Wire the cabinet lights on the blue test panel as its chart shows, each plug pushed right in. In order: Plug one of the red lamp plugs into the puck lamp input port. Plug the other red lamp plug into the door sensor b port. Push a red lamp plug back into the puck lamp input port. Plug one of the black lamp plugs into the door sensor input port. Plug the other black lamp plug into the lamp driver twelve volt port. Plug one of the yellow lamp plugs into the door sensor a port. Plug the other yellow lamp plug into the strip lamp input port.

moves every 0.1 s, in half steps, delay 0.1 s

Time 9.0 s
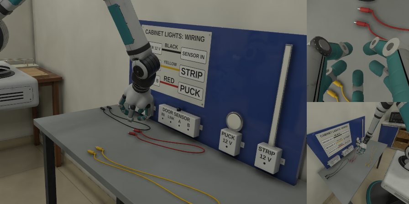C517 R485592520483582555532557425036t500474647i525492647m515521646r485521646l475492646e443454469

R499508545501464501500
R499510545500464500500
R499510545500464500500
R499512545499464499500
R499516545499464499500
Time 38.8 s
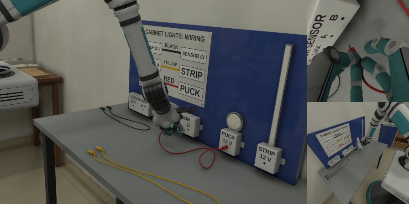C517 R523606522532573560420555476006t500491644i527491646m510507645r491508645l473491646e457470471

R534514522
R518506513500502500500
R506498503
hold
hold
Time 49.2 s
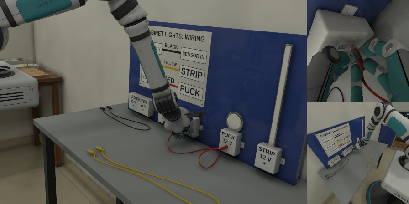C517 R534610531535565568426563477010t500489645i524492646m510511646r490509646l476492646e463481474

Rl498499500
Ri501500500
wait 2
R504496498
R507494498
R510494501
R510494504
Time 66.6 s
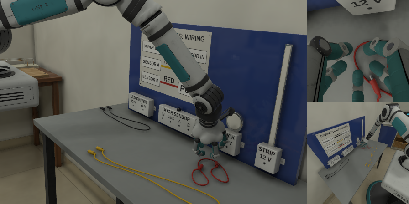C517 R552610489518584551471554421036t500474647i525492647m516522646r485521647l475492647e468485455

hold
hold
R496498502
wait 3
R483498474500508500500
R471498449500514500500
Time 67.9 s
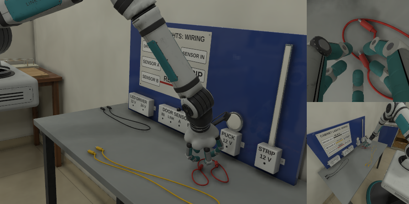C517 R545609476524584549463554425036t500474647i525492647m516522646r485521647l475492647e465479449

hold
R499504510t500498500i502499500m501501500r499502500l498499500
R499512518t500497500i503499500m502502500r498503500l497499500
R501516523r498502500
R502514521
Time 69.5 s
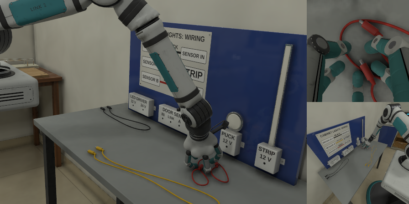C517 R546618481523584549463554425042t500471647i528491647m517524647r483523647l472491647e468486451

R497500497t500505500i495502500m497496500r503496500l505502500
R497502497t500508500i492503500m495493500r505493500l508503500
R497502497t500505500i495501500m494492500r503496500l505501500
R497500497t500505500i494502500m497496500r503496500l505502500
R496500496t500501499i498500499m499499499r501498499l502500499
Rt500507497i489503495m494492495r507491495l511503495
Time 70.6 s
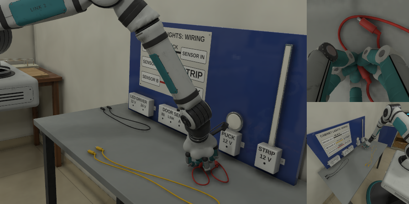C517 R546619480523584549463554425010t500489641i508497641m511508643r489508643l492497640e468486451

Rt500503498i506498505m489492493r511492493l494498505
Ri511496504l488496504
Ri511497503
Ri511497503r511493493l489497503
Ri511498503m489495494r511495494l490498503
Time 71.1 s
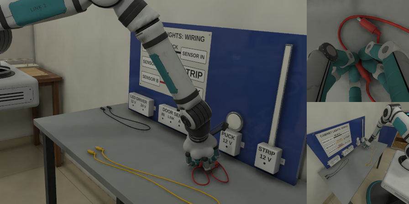C517 R546619480523584549463554425008t500489642i517493644m511506643r489506643l482493644e468486451

Rm489496494r511496494l492498502
hold
hold
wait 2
R497496500
R497492500
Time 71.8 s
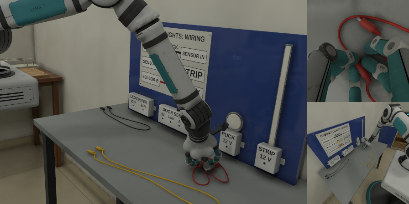C517 R546619480523584549463554425008t500489642i526491647m511506643r489506643l473491647e468486451

R497486500
R497482500
R499476499
R499472499
R500470500
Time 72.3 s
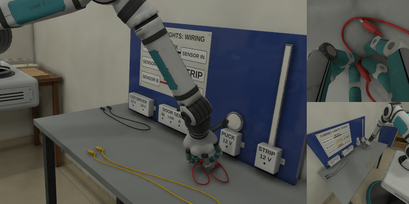C517 R546615480523584549463554425008t500489642i526491647m511506643r489506643l473491647e467483451

R499470501
R497480500
hold
hold
hold
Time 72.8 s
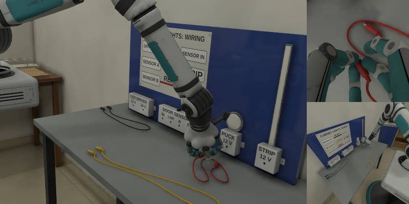C517 R546610480523584549463554425008t500489642i526491647m511506643r489506643l473491647e465480451

hold
R483492522
R468488544501502499500
R458486562504508498500
R450488570506514497500
R447494576504518498500
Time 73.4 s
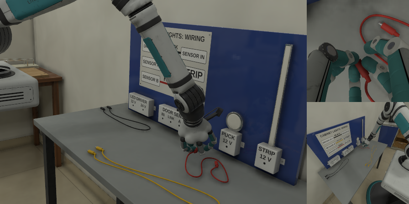C517 R541609488525583550461556427008t500489642i526491647m511506643r489506643l473491647e463475455

R446504578501518499500
R446514575497516500500
R451522569496514502500
R463532553497510503500
R473540535497506503500
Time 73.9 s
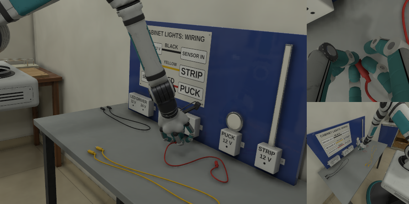C517 R527611508533583545450556433008t500489642i527491647m511506643r489506643l473491647e458470469

R485536516
R492528506
R496514502
R499504499
hold
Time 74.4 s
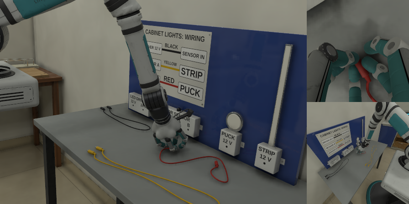C517 R523620514533584543448554434008t500489642i527491647m511506643r489506643l473491647e460475474

hold
hold
hold
R500498500
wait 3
Rt500502499m494498497r506498497
Rt500499500m500499500r500499500
Rm500501500r500501500l499500500
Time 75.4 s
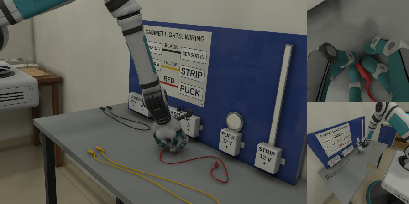C517 R524620514533584543448554434009t500489642i527491647m512506643r488507643l473491647e460475474

Rt500499500i501500500m500501500r500501500
Rt500499500i502499500l498499500
Ri502499500m500501500r500501500l498499500
Rt500497500i503499500m501503500r499503500l497499500
Ri501500500l499500500
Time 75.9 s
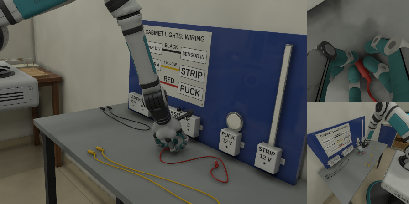C517 R524620514533584543448554434013t500487642i528491647m513508643r487508643l471490647e460475474

hold
Ri498501500l502501500
Rt500495503i497501500m501506502r499506502l503501500
R499496499t500492504i497501500m501508503r499508503l503501500
Rt500493503i497501500m501508502r499507502l503501500
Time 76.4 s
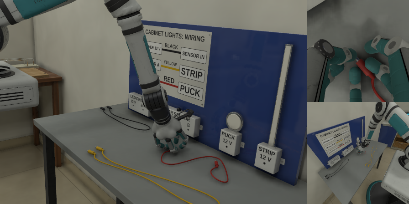C517 R524620514533584543448554434021t500482644i527491647m514513644r486513644l472491647e460475474

R499494499t500496501r499504501l503501500
R499494499m501504501r499503501
R499494499
R497492497t500498501r500502501
R498488496
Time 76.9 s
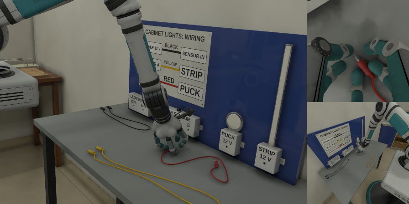C517 R524618513533584543448554434032t500476646i525492647m515520646r485519646l475492647e459475474

R498484493m500501501
R497478492r500501500
R497472492t500499500m500501500
R498470490
R498474490
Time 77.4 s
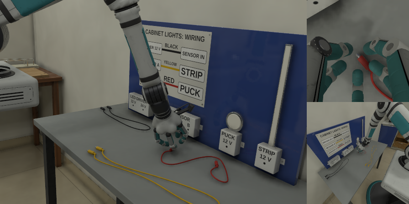C517 R524613512533584543448554434035t500474646i525492647m515521647r485520646l475492647e457471472

R497480492
R498484493
hold
hold
hold
R499506501500490500500t500498500i501499499m501502500r499502500l499500499
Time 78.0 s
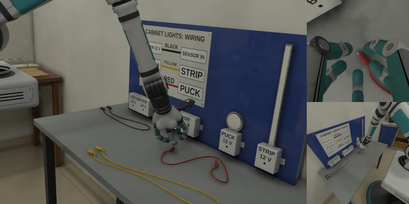C517 R523609510533584543448554434036t500474646i525492647m516521646r485520646l475492647e455467471

R497516503500478500500
R496520504500472500500l499500500
R494518503500474500500i501500500
R496518502500484500500
R499520499
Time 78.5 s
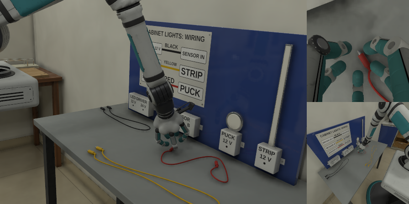C517 R523614511525584548461554426039t500472646i526491646m516523646r484522646l474492646e458472470

R499518499
R499512499
R499508499
R499506499
hold
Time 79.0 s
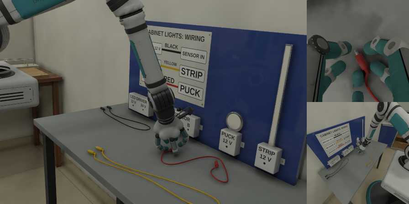C517 R523618511524584548462554425040t500472646i526492646m517523646r484522646l474492647e461475470

hold
R497502497t500501500i499500500m500500501r501499500l502500500
R496504496t500505500i496501500m498497500r503497500l505501500
R497506494t500508500i493502500m495495500r505494500l508503500
R497506494t500510500i490503500m494494501r506493501l510503500
R497506497t500510500i490504500m493493501r506493501
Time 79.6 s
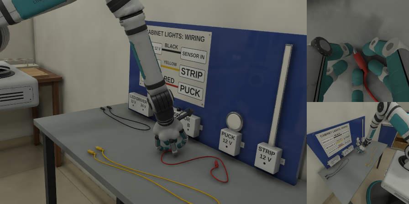C517 R522619511524584548462554425029t500477646i523492646m514518646r486518646l478493647e461476470

R497506497t500505500i495502500m497498501r503498501l506502500
R497506497t500504500i495502500m501503500r499503500l504502499
R497506497t500505497i493502496m494496496r506495496l508503495
Rt500510494i486505491m490490492r511489492l515505491
R497502497t500513492i482506487m486486489r514485489l518506488
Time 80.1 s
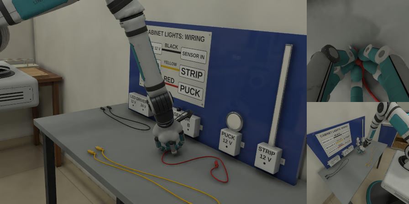C517 R522620510524584548462554425012t500487646i512496646m511510645r490510645l488496646e462477469

Rt500509495i486505491m489489492r512488491l514505491
Rt500504498i493503496m493494496r507493495l507503496
Rt500501500i498501499m495498499r505497498l503501499
hold
Rt500502499i510498502m495498498l491498502
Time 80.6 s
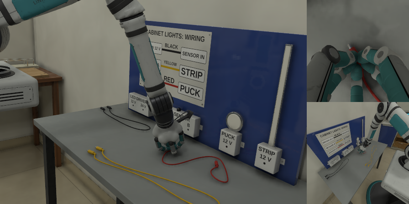C517 R522620510524584549462554425008t500489645i510496644m509508645r491508645l491496645e462477469

Ri508498500l492498500
Ri508498500l492498500
Ri510498501l491498500
Ri510498501l490497501
Ri507498501m495499498
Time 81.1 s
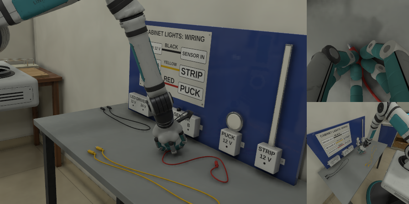C517 R522620510524584549462554425007t500489645i520493645m510507645r491508645l481493645e462477469

Rt500501500
hold
Rt500499500m495500498r505498497
hold
hold
hold
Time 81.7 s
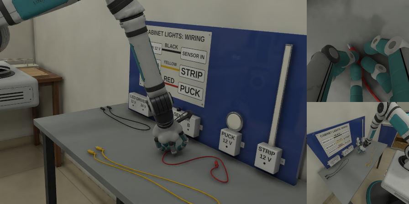C517 R522620510524584549462554425007t500489644i527491646m510507644r491507645l473491646e462477469

R497498500
R497494500
R499488499
R499484499
R499480499
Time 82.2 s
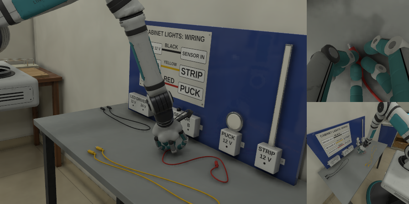C517 R522619510524584548462554425007t500489645i527491646m510507644r491507645l473491646e461476469

R499478499
R499476499
R500472500
R500468500
R497470500
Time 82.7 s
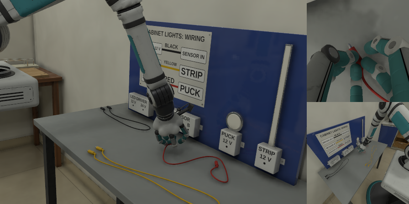C517 R522613510524584548462554425007t500489645i527491646m510507644r491507645l473491646e459472469

R497482500
R499494499
hold
hold
R496478504501504501500
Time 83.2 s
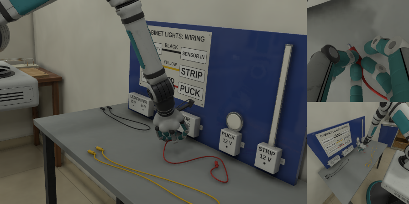C517 R522610510524584548462554425007t500489645i527491646m510507644r491507645l473491646e457469468

R492460512503508503500
R488464522504518504500
R486482530506526505500
R496496534507530507500
R506504532508532510500
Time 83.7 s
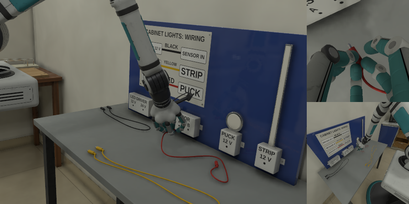C517 R520604515528583548449555434007t500489645i527491646m510507644r491507645l473491646e453464470

R513508531508532510500
R518508527507532507500
R524510527509530505500
R527512527507528504500
R527512527504518501500
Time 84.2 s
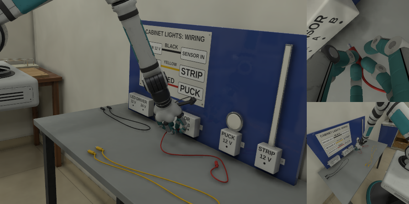C517 R525607523535582545429555456007t500489645i527491646m510507644r491507645l473491646e453467477

R525512523501506501500
R516506512
hold
R499496499
hold
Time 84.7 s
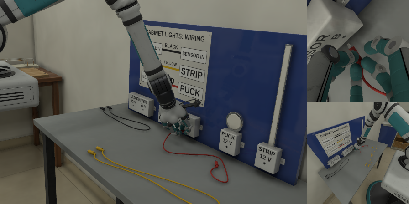C517 R530609527537582543426554460007t500488645i527491646m510507644r491507645l473491646e455472480

R500498500
R504500504
R507502507500502500500
R507502507
R506500505
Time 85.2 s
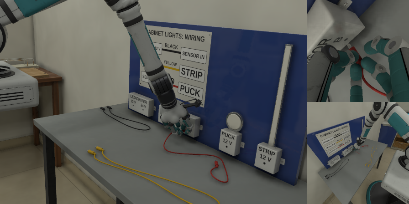C517 R531609529537582543426554461007t500488645i527491646m510507644r491507645l473491646e456472480

R506498505
R506498505
R506498503
R504496501
R506494503
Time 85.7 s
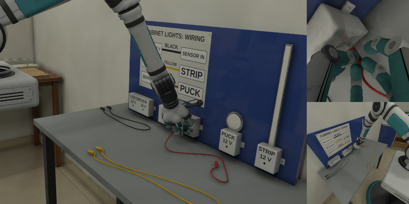C517 R533610530537582543426554461007t500489645i527491646m510507644r491508645l473491646e456474481

R506496505
hold
hold
hold
R503496503504500496500
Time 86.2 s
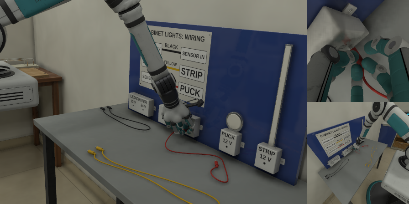C517 R533609531537582543425554461009t500488645i527491646m510509645r492509645l473491646e456474481

R504496501505500491500
R503496500508502488500
R501496501509504487500
R503496503511504485500
R504496501511502485500
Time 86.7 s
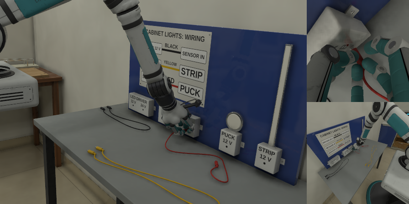C517 R533609531544577547429562465009t500488645i527491646m510510645r492510645l473491646e456474481

R504494501509502487500
R506494503509502487500m495496497
R506496503508502488500
R507496501507502490500m494494496
R507494504505502491500
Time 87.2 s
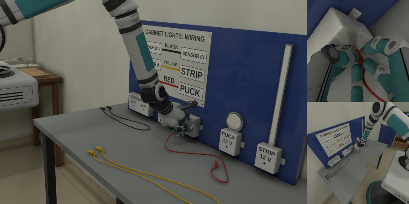C517 R534609531552568551436571471011t500488645i527491646m510512646r491510646l473491646e457475481

R507494504
R509494505
R512494508
R513492509
R513492512
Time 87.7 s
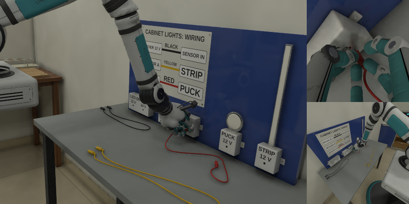C517 R534609531554567551437572472011t500488645i527491646m511512646r490509645l473491646e458476481

R513492512
R510496509r506498497
Rr502499499l497497502
Rl495494504
Rl495491504
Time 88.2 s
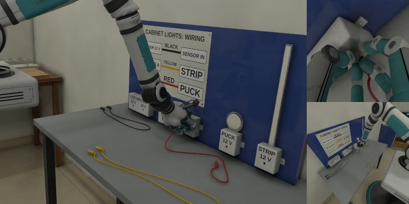C517 R536608533554566552437573473003t500489644i527491646m507506643r494506643l475495645e458476482

Rl494488504
Rt500491502i493502500m505511503r494511503l506499501
R501496499t500487502i496501501m507514504r492514504l503498502
R497494494500500500500t500486502m507513504r493512503
R492490490501496499500t500486503m506512504
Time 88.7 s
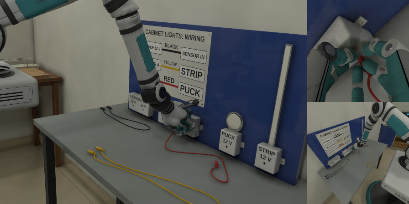C517 R536607532554566552437573473019t500484644i523492647m512513645r488516646l478493647e458476482

R491486486503492497500t500487504m504508502l499499500
R488484484503490497500t500490503m501503500l499500499
R485486484503490497500t500493503m499499500
R491490489t500499501
Rt500504500m499498500
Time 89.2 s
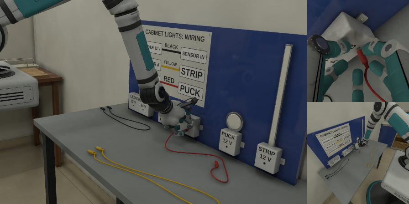C517 R533605529552564557441575470038t500470648i523492647m515521647r486519647l478492646e457474478

R499498499500498500500t500506499
hold
hold
R500508503
R502518507
